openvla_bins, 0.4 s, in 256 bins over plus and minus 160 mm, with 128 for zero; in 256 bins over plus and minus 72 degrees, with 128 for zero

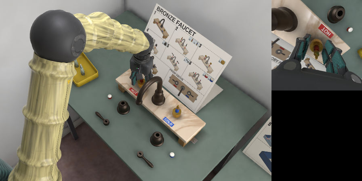R 24 -41 1265, 1 56 83, -91 -33 24, 45. Camera 1129, -1 -57 -82

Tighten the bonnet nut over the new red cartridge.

128 128 128 127 102 90 103
